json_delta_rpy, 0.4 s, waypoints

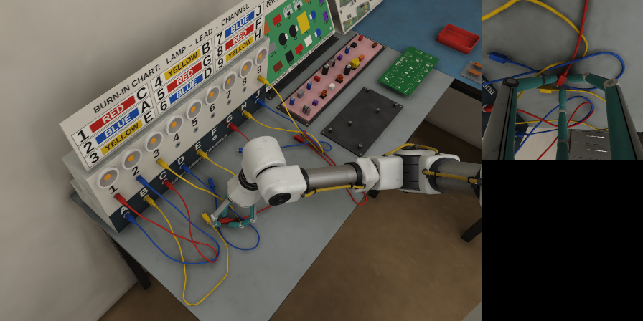R 560 -96 21, 24 20 -95, -65 76 0, 25, tips 0 -19 200, 16 9 200, -16 9 200. Base. Camera 266 264 957, 32 -48 -82, -82 -57 1

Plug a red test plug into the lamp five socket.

{"arm": {"position": {"x": -0.4, "y": 0.5, "z": -9.0}, "rotation": {"roll": 0.1, "pitch": 0.1, "yaw": 4.0}, "thumb": {"thumb_x": 0.0, "thumb_y": 0.3, "thumb_z": -0.5}, "index": {"index_x": -0.4, "index_y": 0.5, "index_z": 0.1}, "middle": {"middle_x": -0.5, "middle_y": 0.1, "middle_z": 0.0}}, "base": {"forward": 0.1, "left": 0.1, "turn_left": 0.0}}
